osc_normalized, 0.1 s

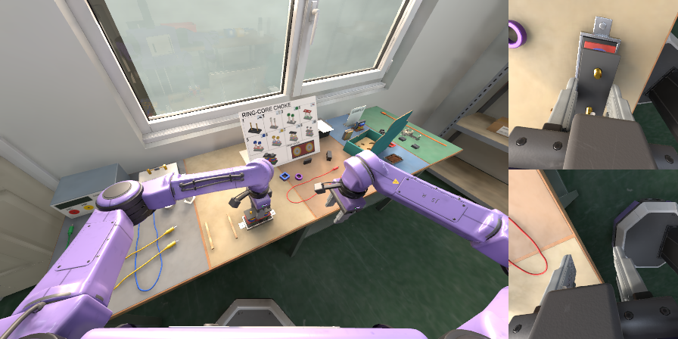R 413 -268 884, 0 0 -100, -98 -18 0, 51. L 452 -12 825, 0 0 -100, -91 -41 0, 39. Base. Head 0 47. Camera 130 0 1394, 68 0 -73, 0 -100 0

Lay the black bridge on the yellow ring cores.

[0.000, 0.000, 0.000, 0.000, 0.000, 0.000, -0.08, 0.001, 0.000, -0.008, 0.000, 0.000, 0.000, 0.29, 0.000, 0.000, 0.000, 0.000, 0.000]
